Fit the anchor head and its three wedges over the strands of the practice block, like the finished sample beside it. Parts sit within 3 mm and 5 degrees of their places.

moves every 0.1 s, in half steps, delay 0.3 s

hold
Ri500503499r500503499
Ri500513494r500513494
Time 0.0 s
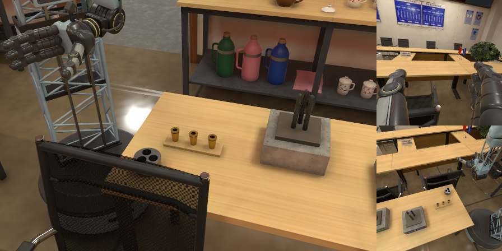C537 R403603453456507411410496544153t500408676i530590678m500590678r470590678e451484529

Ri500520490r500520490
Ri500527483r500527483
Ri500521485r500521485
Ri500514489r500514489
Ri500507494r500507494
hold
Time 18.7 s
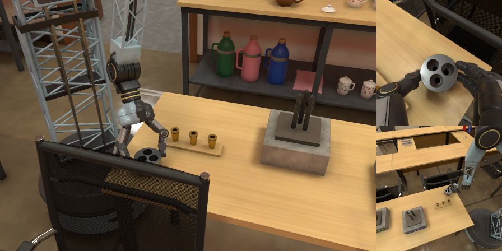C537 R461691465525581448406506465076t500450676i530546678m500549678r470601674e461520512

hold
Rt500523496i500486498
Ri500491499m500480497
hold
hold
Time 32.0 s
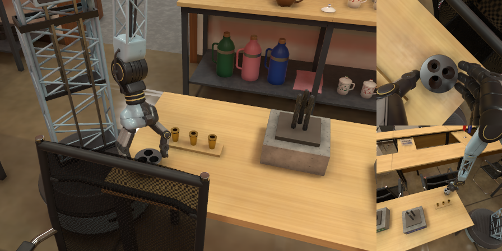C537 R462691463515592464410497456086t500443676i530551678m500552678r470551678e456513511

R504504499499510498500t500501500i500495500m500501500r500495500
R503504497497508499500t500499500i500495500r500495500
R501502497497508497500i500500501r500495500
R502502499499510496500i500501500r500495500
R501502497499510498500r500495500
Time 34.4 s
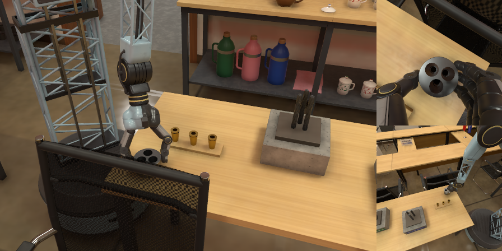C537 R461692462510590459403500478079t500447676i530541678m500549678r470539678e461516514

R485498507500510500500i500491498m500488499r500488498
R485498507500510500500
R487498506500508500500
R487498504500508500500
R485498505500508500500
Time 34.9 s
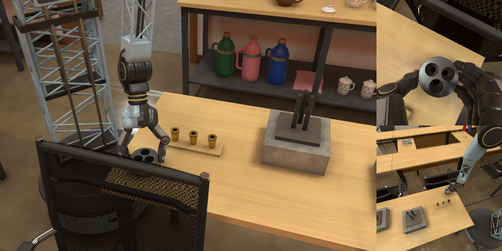C537 R459692463506590458401500486079t500447676i530541678m500549678r470539678e463516516

R485498505500508500500
R485498505500510500500e507500510
R485498505500510500500e510502512
R485498507500508500500
R487498506500508500500
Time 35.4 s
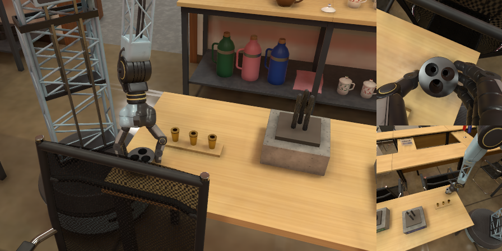C537 R456692463503591458400500493079t500447676i530541678m500549678r470539678e464517517

R487498506500508500500
R487498506500508500500
R485498507500510500500
R485498507500510500500
R485498507500508500500
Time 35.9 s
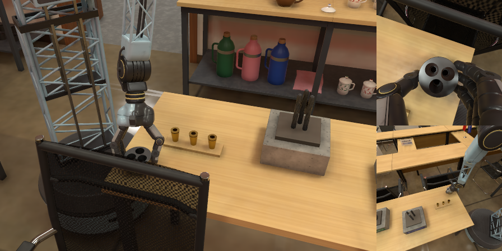C537 R454692464500591458400500500079t500447676i530541678m500549678r470539678e465517519

R485498505500508500500
R485498505500510500500
R485498505500510500500
R485498507500508500500
R485498507500508500500
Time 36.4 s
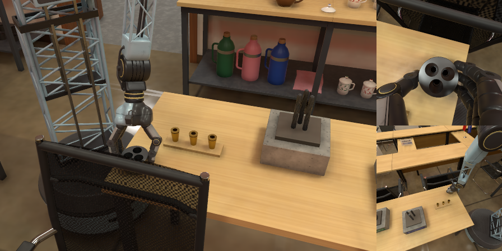C537 R451692465497591458400500508079t500447676i530541678m500549678r470539678e466517520

R485498505500508500500
R487498504500508500500
R487498506500510500500
R487498506500510500500
R485498507500508500500
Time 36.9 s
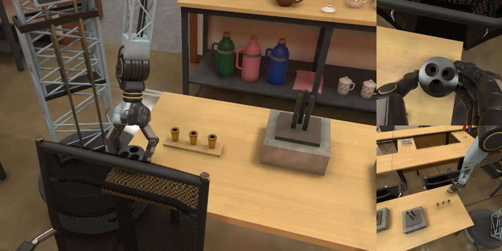C537 R448692466493591458401500516079t500447676i530541678m500549678r470539678e467517521

R485498505500508500500
R485498505500508500500
R487498504500510500500
R487498504500510500500
R487498504500508500500
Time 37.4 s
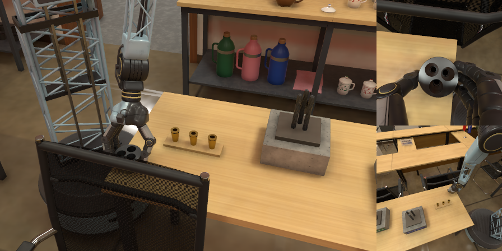C537 R446692467490591459403500523079t500447676i530541678m500549678r470539678e468517522

R485498505500508500500
R487498504500508500500
R491498505
hold
hold
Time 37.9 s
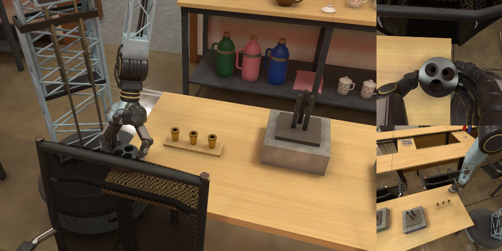C537 R443692467487591460405500531079t500447676i530541678m500549678r470539678e469518522

hold
hold
R492498502
R489498504
R485498505
R485498507
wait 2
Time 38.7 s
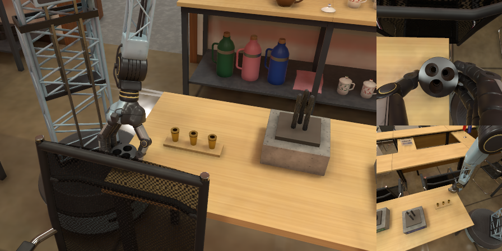C537 R442692468487591460405500532079t500447676i530541678m500549678r470539678e469518522

hold
R496498501
Rt500519498i500493499m500491500r500492499
Rt500506500i500498500m500497500r500497500
Rt500499500i500501500m500501500r500501500
hold
Ri500501500m500501500r500501500
Rt500501500i500501500m500501500r500501500
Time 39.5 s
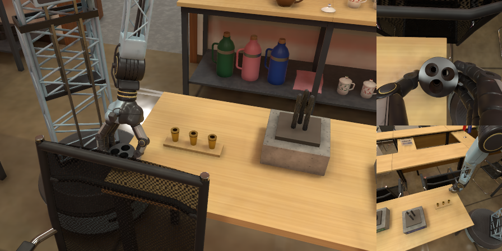C537 R441692468487591460405500532080t500447676i530542678m500550678r470539679e468517521

Rt500498500i500503500m500503500r500503500
Rt500494500i500509500m500507500r500509500
Rt500490500i500515500m500510500r500515500
Rt500489500i500514500m500509500r500517500
Rt500495500m500505500
Rt500500499m500501500
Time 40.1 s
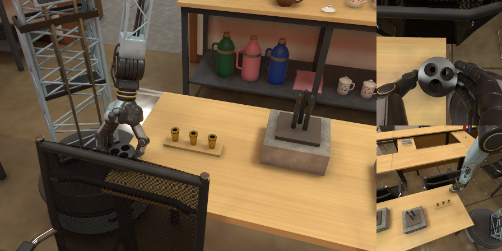C537 R440692468487591460405500532091t500441676i530548678m500555678r470546679e467517521

Rt500503500m500499500
Rt500503500i500501500
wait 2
R500502500492496501500t500501500
R500504500485490499500
R499506503480488498500e514524506
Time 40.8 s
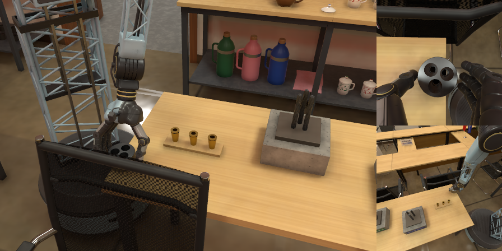C537 R440692468487591460405500532101t500437676i530559678m500561678r470560679e468517521

R497504499480488496500
R498506501480486496500e516530505
R498506501481486493500
R498506501481486493500
R497504499481486491500
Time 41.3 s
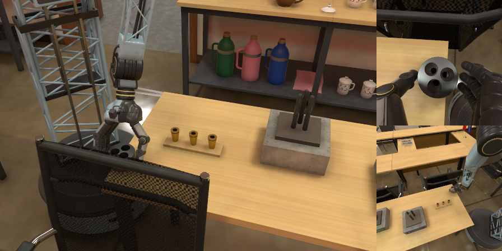C537 R440692468491585449403505524100t500437676i530560678m500560678r470560679e470521522

R497506499482486491500
R497506499482488489500
R497504499486490490500
R498502501489492493500
hold
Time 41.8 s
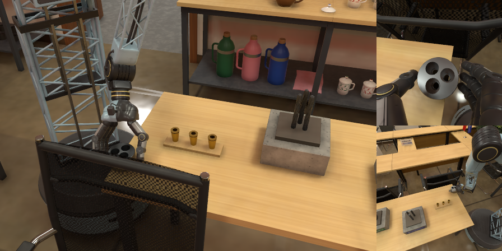C537 R441694468504576436401514510100t500437676i530560678m500560678r470560679e471530520

R500502500497498499500
hold
hold
hold
R500502500t500502500i500499500m500499500r500500499
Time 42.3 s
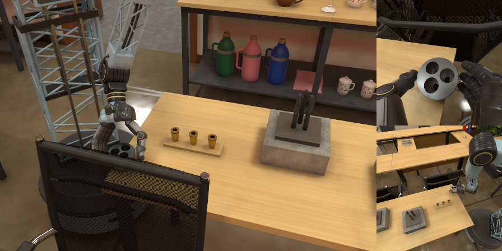C537 R441694467511571430402519503100t500437676i530560678m500560678r470560679e471536518

R502502499t500505500i500496500m500496500r500496500e506504506
R502502499r500496500
Rt500504500i500496500m500496500r500495500
Ri500495500m500496500r500496500
Rt500502500i500495500m500496500r500495500
Rt500502500i500495500m500495500r500495500
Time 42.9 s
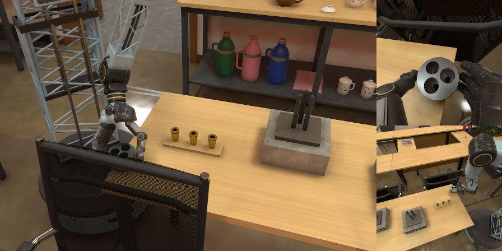C537 R441695467512571430402519503094t500441676i530557678m500558678r470558678e472537519

Rt500503500i500495500m500495500r500495500
Rt500504500i500495500m500500499r500495500
Rt500505500i500495500m500501500r500495500
Rt500505500i500495500r500495500
Rt500505500i500495500r500495500
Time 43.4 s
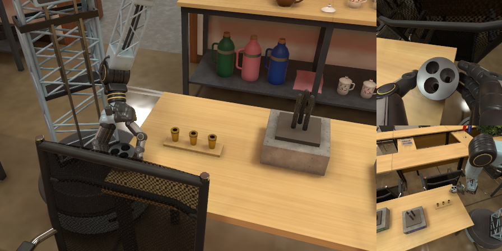C537 R441695467512571430402519503086t500443676i530550678m500553678r470551678e472537519

Rt500499500i500495500r500500499
Ri500495500r500501500
Ri500495500
Ri500495500
Rt500504500i500498500m500498500r500498500
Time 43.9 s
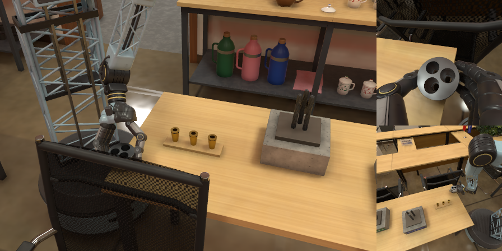C537 R441695467512571430402519503084t500447676i530542678m500554678r470547678e472537519

Rt500513499i500495499m500494500r500493499
Rt500521498i500490498m500490500r500489499
Rt500522496i500488497m500489499r500489498
Rt500523496i500486497m500486498r500488498
Rr500488498
hold
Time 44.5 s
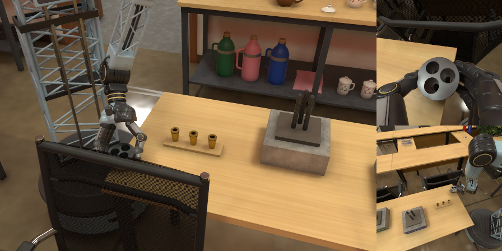C537 R441695467511571430402519504080t500450676i530539678m500552678r470545678e472537519

Ri500486497m500487499r500489499
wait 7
R499496503
R499492503
R498490501
R498486501
R500482500
R501478502
R501478502
R499470504
